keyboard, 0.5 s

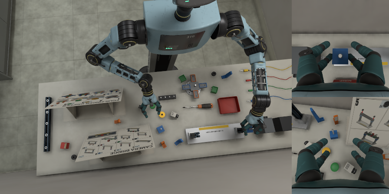R 47 1174 186, 18 71 -68, -97 0 -26, 59, tips 19 -38 131, 19 37 131, -19 38 131, -19 -37 131. L 622 1148 75, 7 76 -64, -100 1 -10, 49, tips 18 33 131, 19 -32 131, -19 -26 131, -19 26 131. Base. Camera 1315, 1 97 24, 100 -1 0

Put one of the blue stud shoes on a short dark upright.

R> a25 r46 s40 i17 e4 j3 x1 L> z8 thumb 0 4 0 index 0 -5 0 middle 0 -22 5 ring 0 22 5
